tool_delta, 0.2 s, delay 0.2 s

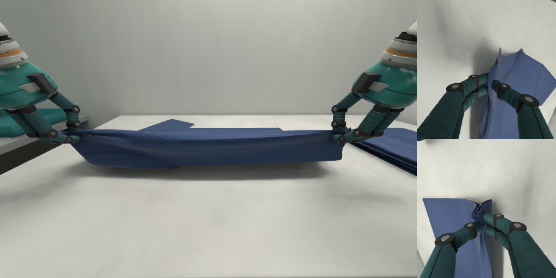R 299 126 290, 0 95 31, 1 31 -95, 0, tips 0 -13 144, 12 2 146, -12 3 146. L -310 127 289, 0 95 32, -1 -32 95, 2, tips 0 16 145, 12 -3 147, -12 -3 146. Base. Head 0 25. Camera 1034, 0 42 91, 100 0 0

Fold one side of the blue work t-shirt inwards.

R500532515502499500500t500527485i500479488m500480489 L500468515497500500498t500471484i500524486m500521488 B500500500
